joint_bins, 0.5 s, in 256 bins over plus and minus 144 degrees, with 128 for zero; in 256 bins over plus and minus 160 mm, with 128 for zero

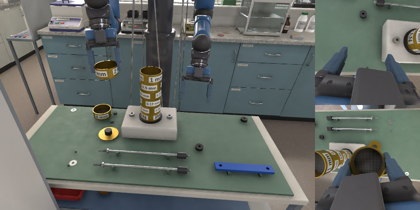R joints -12 -5 129 5 -100 -2, 449 -119 269, 39 17 -91, 28 -96 -6, 75. L joints -3 -34 119 0 -51 0, 351 200 122, 57 -4 -82, -6 -100 0, 94. Torso joints 845. Base. Camera 1058 124 547, -83 -9 -56, -12 99 2

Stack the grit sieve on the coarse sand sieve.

110 135 127 123 123 131 178 128 128 128 128 128 128 255 128 128 128 128
